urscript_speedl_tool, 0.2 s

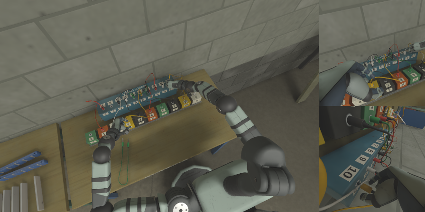R 15 967 690, -18 55 82, -98 -1 -21, 16, tips 13 19 105, 13 59 105, 6 37 61, -8 34 55. L -224 836 330, 50 81 30, 50 1 -87, 16, tips 13 -20 104, 13 -60 105, 5 -37 62, -8 -34 56. Base. Camera 1915, -6 89 46, 100 6 0

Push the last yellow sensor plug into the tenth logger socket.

speedl(in_tool([-0.064, 0.002, -0.031, 0.05, 0.55, -0.06]), a=5) # right
rq_move(199) # right
set_thumb([-0.001, 0.010, -0.001]) # right
set_index([-0.006, 0.007, -0.001]) # right
set_middle([0.000, 0.000, 0.000]) # right
set_ring([0.000, 0.000, 0.000]) # right
speedl(in_tool([0.000, 0.000, 0.000, 0.00, 0.00, 0.00]), a=5) # left
rq_move(204) # left
set_thumb([0.000, 0.000, 0.000]) # left
set_index([0.000, 0.000, 0.000]) # left
set_middle([0.000, 0.000, 0.000]) # left
set_ring([0.000, 0.000, 0.000]) # left
set_base([0.000, 0.000, 0.00])
